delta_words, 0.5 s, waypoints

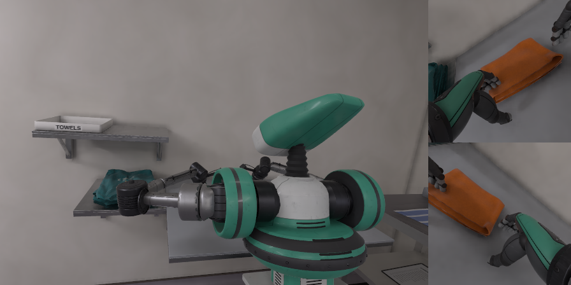R 205 484 1112, -7 99 -12, -28 10 96, 75, tips 14 2 124, 21 92 125, 4 92 126, -13 92 122, -28 94 108. L -1 503 1063, 21 98 -1, 15 -4 -99, 75, tips 15 -2 124, 21 -92 126, 4 -92 125, -12 -93 121, -28 -94 108. Base. Camera 1354, 2 19 98, 100 -9 0

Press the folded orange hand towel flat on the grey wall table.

R right 1 down 12 away 1 tipaway 0 close 1t500500500m500500500r500501500l500500500 L down 1 tipaway 0 close 1t500500500m500500500r500500500l500500500 B500500500
